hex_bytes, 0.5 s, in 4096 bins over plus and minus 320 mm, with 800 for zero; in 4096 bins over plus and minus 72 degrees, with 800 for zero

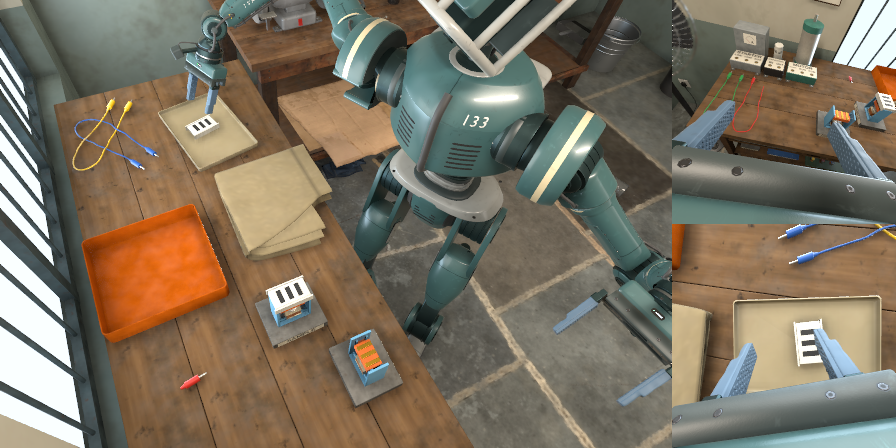R -336 832 986, -29 90 -31, -74 0 67, 68. L 401 637 218, -76 48 -44, -48 5 87, 110. Base. Camera 964, 4 82 58, 100 -4 0

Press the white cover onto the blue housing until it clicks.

7168BB9467B780788D611800800800800800800000800800800
